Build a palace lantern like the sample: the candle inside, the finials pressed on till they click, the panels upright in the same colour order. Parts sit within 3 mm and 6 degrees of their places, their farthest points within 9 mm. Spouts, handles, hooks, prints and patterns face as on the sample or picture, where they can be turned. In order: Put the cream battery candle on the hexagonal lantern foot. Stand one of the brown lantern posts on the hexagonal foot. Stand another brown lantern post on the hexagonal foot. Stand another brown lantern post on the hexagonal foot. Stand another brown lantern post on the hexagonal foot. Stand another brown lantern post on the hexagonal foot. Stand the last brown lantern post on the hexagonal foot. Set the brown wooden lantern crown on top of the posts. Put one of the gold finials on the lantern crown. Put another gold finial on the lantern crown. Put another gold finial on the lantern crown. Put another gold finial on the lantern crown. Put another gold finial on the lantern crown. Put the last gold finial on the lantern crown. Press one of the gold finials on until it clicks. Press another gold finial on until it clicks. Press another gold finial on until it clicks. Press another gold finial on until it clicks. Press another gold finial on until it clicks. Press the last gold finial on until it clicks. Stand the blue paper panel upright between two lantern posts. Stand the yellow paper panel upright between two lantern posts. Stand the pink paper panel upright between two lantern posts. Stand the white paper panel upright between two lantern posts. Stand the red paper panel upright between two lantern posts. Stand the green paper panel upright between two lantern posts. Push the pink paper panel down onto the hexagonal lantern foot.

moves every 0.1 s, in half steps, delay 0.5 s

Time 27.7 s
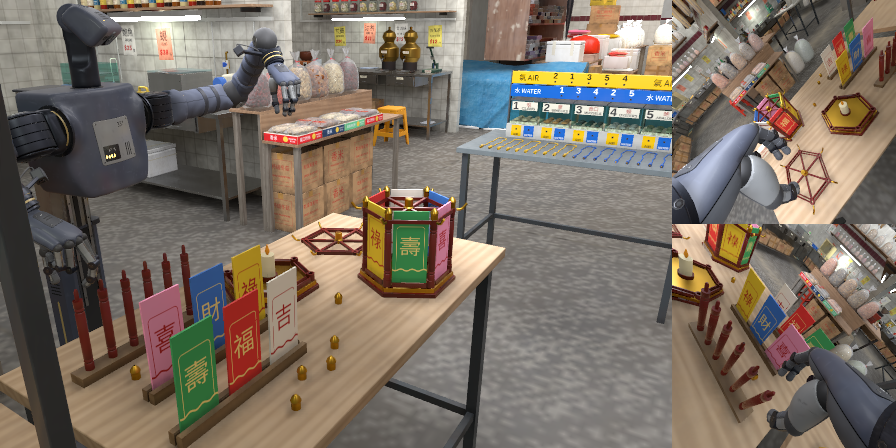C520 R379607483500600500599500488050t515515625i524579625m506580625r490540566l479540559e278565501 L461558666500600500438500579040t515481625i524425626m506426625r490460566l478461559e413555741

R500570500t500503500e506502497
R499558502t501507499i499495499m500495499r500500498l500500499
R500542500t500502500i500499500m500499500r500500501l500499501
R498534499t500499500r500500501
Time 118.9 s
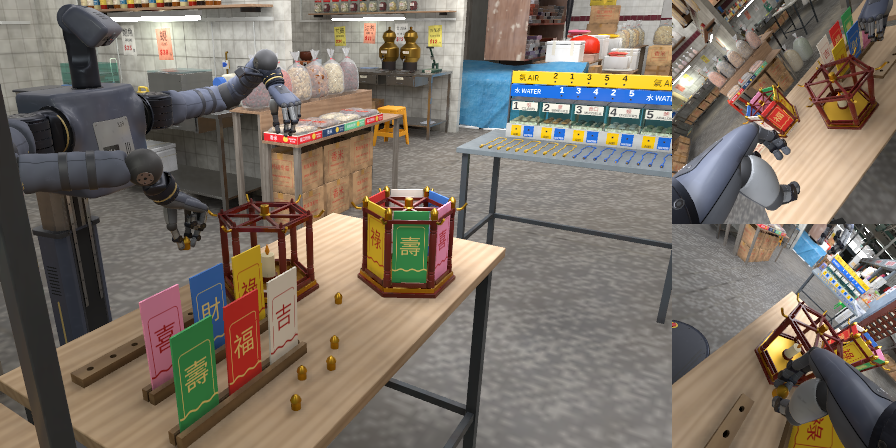C520 R417610541500600500547500588010t515533624i523558626m506558625r490543556l478542551e334559489 L461573666500600500439500579040t515481624i523425626m507426625r490459566l478461560e406557746

R522452589501494498500e567466536
R521480579500494500500
R518510564500494500500 L500498500
R511530537
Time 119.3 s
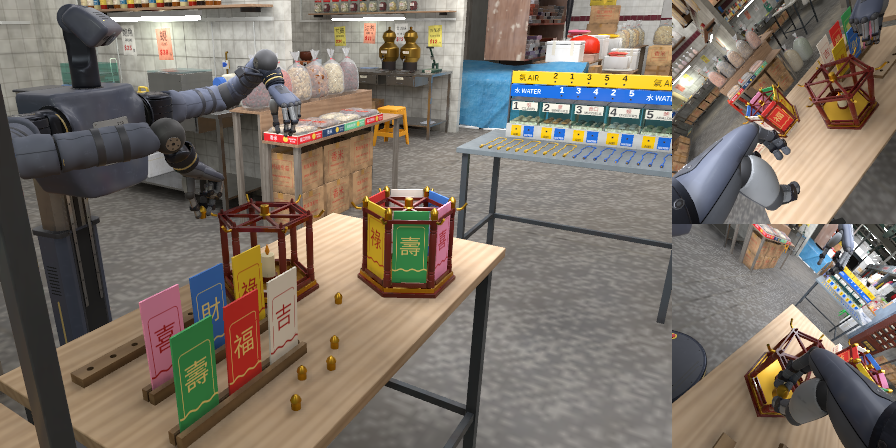C520 R423599561499600500542501591010t515533624i523558626m506558625r490543556l478542551e349555493 L461573666500600500439500579040t515481624i523425626m507426625r490459566l478461560e406557746

R501536510
R497528498
R499516497
R500508500
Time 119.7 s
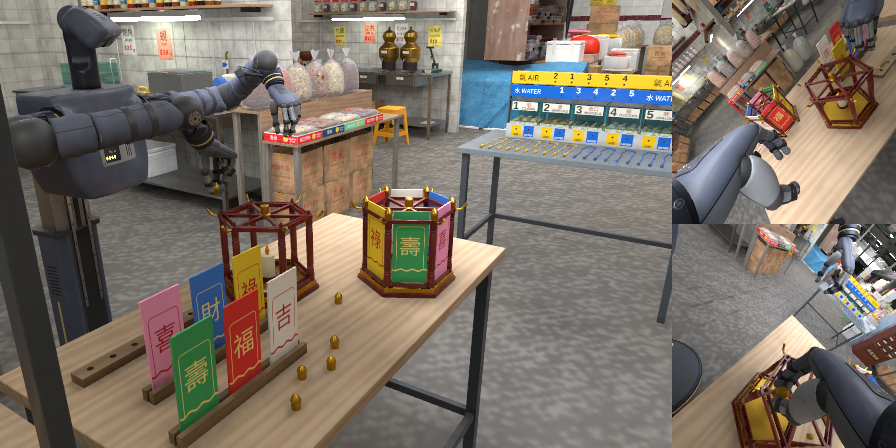C520 R428592580500600499538501593010t515533624i523558626m506558625r490543556l478542551e363548501 L461573667500600500439500579040t515481624i523425626m507426625r490459566l478461560e406558746

hold
hold
hold
hold
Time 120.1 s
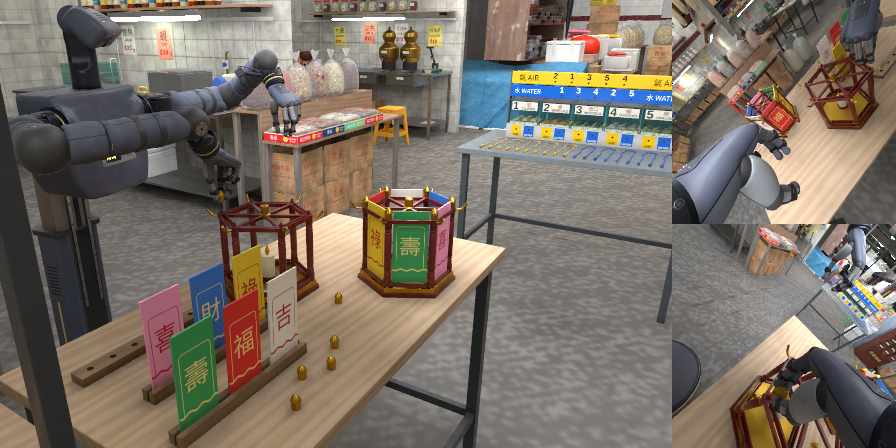C520 R428598583500600500537500593010t515533624i523558626m506558625r490543556l478542551e367551503 L461573666500600500439500579040t515481624i523425626m507426625r490459566l478461560e406557746

hold
R501510498504500498500
R499522497506500494500
R498524496
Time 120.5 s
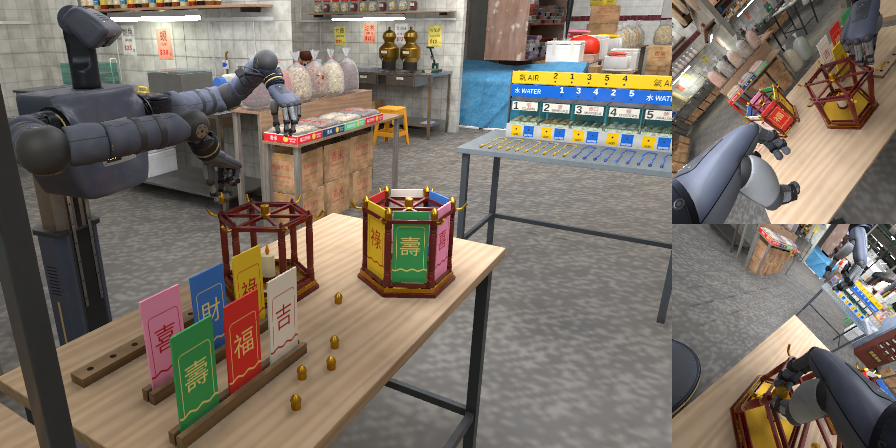C520 R428599583500600500537500593010t515533624i523558626m506558625r490543556l478542551e367552503 L461573666500600500439500579040t515481624i523425626m507426625r490459566l478461560e406557746

R498520499
R500516500
R499512502
R500506500
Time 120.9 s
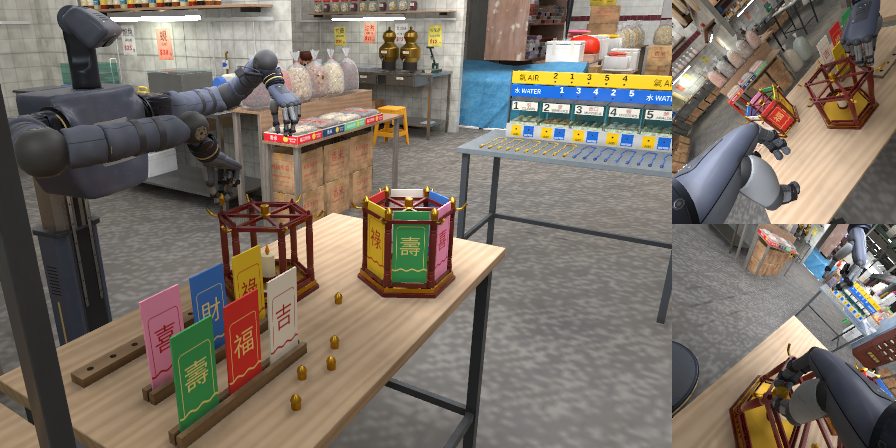C520 R429600583501600501537498593010t515533624i523558626m506558625r490543556l478542551e366553502 L461573666500600500439500579040t515481624i523425626m507426625r490459566l478461560e406557746

hold
hold
hold
Rt500509498i499495498m500496498
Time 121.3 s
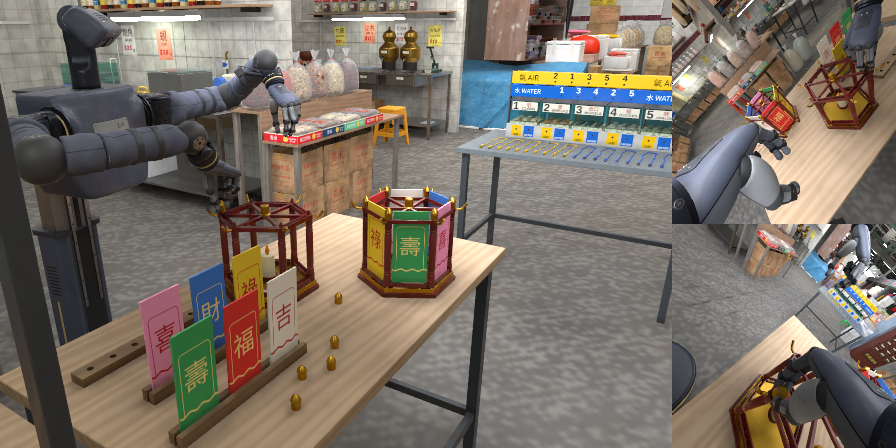C520 R428605582503600502537497593010t515533624i523558626m506558625r490543556l478542551e365556501 L461573666500600500439500579040t515481624i523425626m507426625r490459566l478461560e406557746

R500498500t500503499i500498499m500499499
Rt500499500i500501500m500501500
R500498500t500498500i500502500m500502500
R500498500t500497500i500504500m500503500
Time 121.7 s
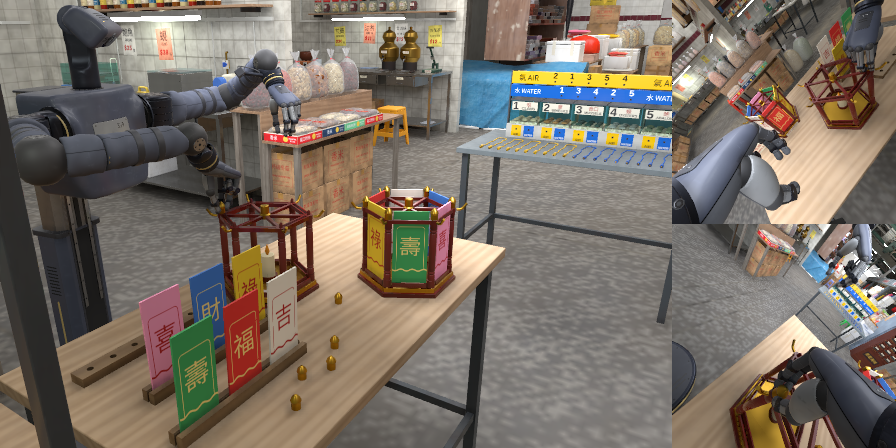C520 R428605582503600502537497593010t515533624i523558626m506558625r490543556l478542551e365556501 L461573666500600500439500579040t515481624i523425626m507426625r490459566l478461560e406557746

Rt500496500i500505500m500504500
Rt500489500i500513500m500512500r500498504l501498503
R500496500i500513500m500513500r500499503l500499503e500494500
R500484500m500510500r500498507l500499504e498488499
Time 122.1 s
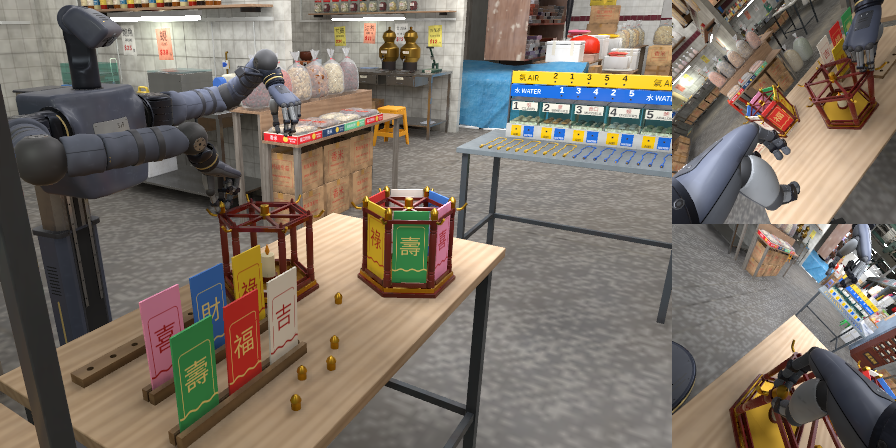C520 R428605582503600502537497593013t515531625i524558626m506559626r490543556l478542551e365556501 L461573666500600500439500579040t515481624i523425626m507426625r490459566l478461560e406557746

R498466499r500499504l500499502e499478502
R499442497500504500500l501497504
R503426490500508500500r500500502l501498503
R509446480502518501500r500500502l501499503
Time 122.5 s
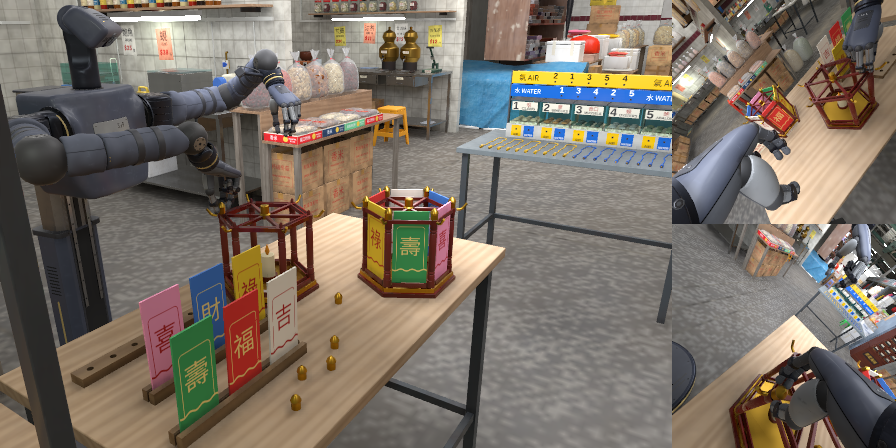C520 R428605582503600502537497593029t515524625i524568626m506568626r490542558l478541552e365556501 L461573666500600500439500579040t515481624i523425626m507426625r490459566l478461560e406557746

R514478469502530501500r500500502
R515500462500536500500r500500502
R516506461500536500500l500500501e475486488
R517508463499534502500r500499501e480486491
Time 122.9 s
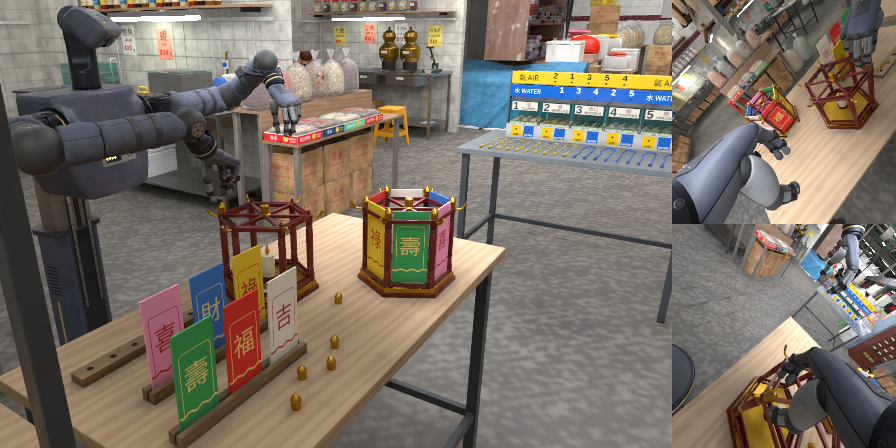C520 R428597582503600502538497592040t515519625i524574626m506575626r490541562l478540556e365551501 L461573666500600500439500579040t515481624i523425626m507426625r490459566l478461560e406558746

R516508465499536502500e482490492
R516510465500536500500e482494492
R517508463500534500500e483494493
R515508462500534500500e488488497
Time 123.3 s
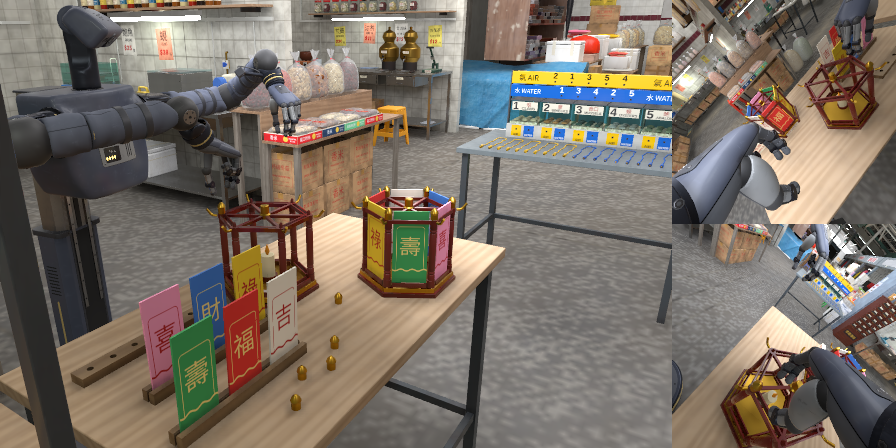C520 R432591575503600502559497581040t515519625i524574626m506575626r490541565l479539559e361547500 L461573666500600500439500579040t515481624i523425626m507426625r490459566l478461560e406558746

R515508462500536500500e489488498
R517508463499536502500e496492500
R517508463499536502500
R517508463500536500500
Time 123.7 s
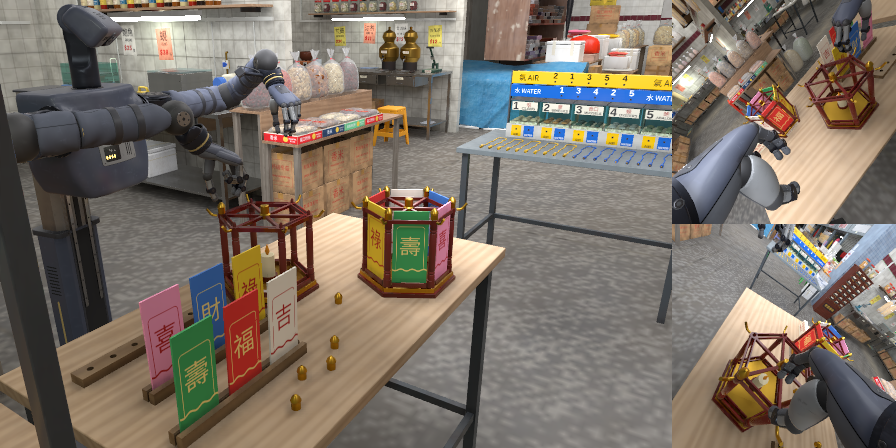C520 R435593567502600502578497562040t515519625i524574626m506575626r490540566l479538559e356545498 L461573666500600500439500579040t515481624i523425626m507426625r490459566l478461560e406557746

R515510462500534500500
R515508462500534500500
R517508463499536502500
R516508465499536502500
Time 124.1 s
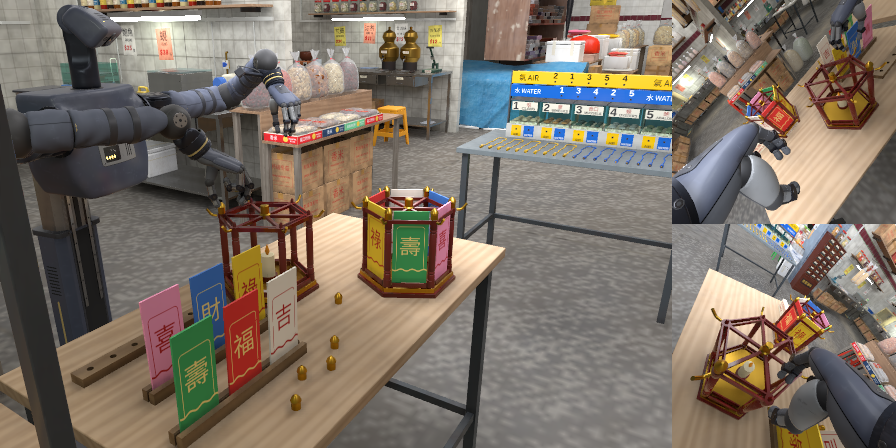C520 R439594559502600501592498539040t515519625i524574626m506575626r490540566l479538559e354543497 L461573666500600500439500579040t515481624i523425626m507426625r490459566l478461560e406557746

R516510465500536500500
R517510463500536500500
R515508462499534502500e512492507
R515508462499534502500
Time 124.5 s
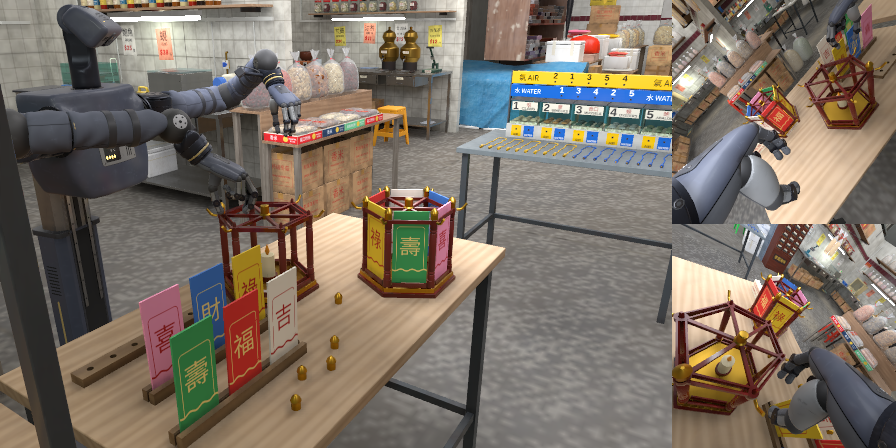C520 R443596550502600501599498513040t515519625i524574626m506575626r490540566l479538559e354543497 L461573666500600500439500579040t515481624i523425626m507426625r490459566l478461560e406557746

R517506463498534499500
R516510465500536500500
R516508465500536500500
R516508465499532502500
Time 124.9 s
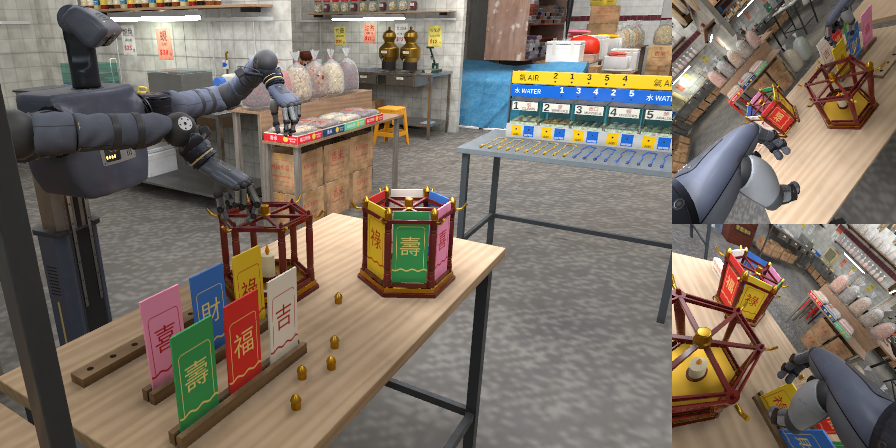C520 R446598542501600501599499485040t515519625i524574626m506575626r490540566l479538559e356543498 L461573666500600500439500579040t515481624i523425626m507426625r490459566l478461560e406557746

R513506470499528502500
R510506478500522500500
R506504485500516500500
R503502490500510500500
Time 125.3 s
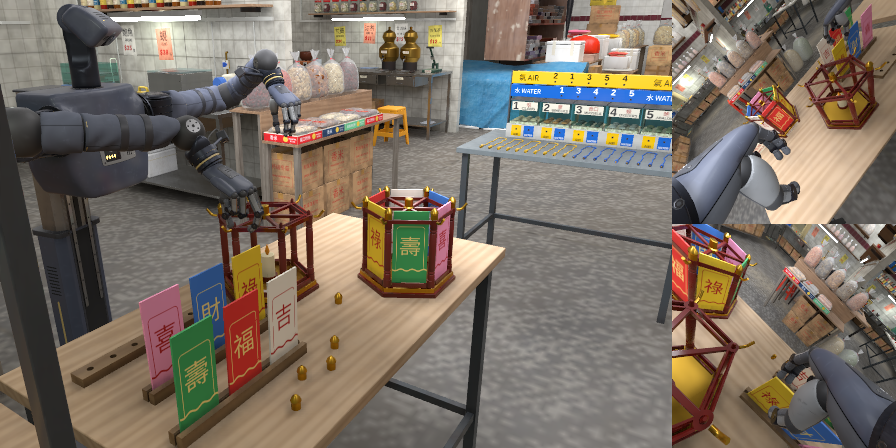C520 R450600534501600500591500460040t515519625i524574626m506575626r490540566l479538559e359543499 L461573666500600500439500579040t515481624i523425626m507426625r490459566l478461560e406557746

R501500494
Re502492504
hold
hold
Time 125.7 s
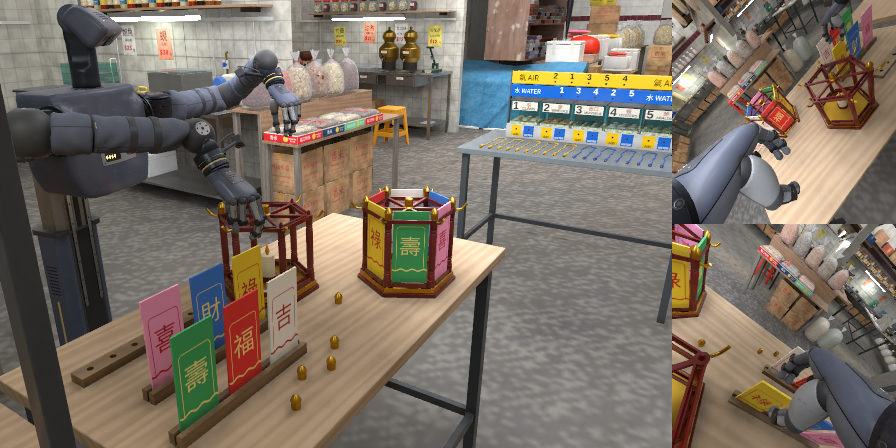C520 R452601529500600500583500444040t515519625i524574626m506575626r490540566l479538559e362543501 L461573666500600500439500579040t515481624i523425626m507426625r490459566l478461560e406557746

hold
B501500500
R500500500500502500500 B508500500
B520500500
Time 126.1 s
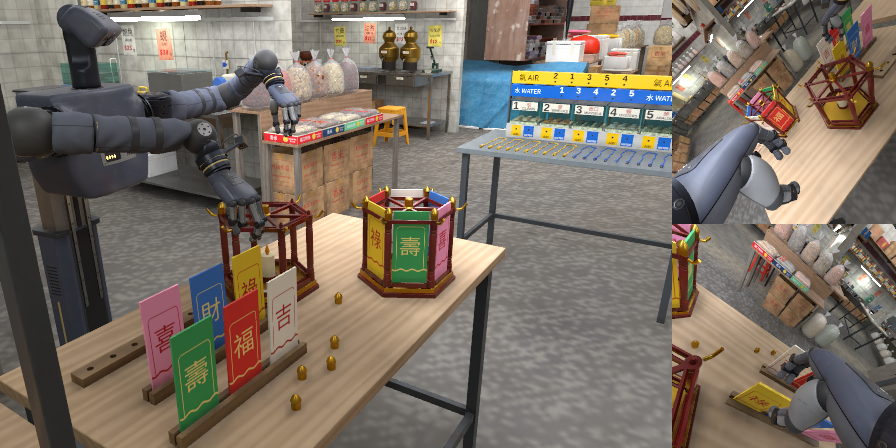C520 R453602527500600500580500440040t515519625i524574626m506575626r490540566l479538559e363543502 L461573666500600500439500579040t515481624i523425626m507426625r490459566l478461560e406557746

B534500500
B546500500
B554500501
B558500501
B559500501
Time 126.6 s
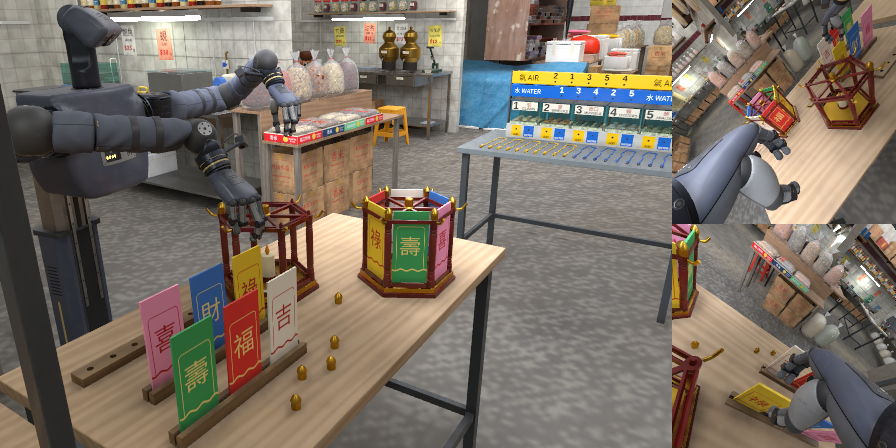C520 R453602527500600500580500440040t515519625i524574626m506575626r490540566l479538559e364543501 L461573666500600500439500579040t515481624i523425626m507426625r490459566l478461560e407557745

B555500501
B547500501
B536500500
B524500500
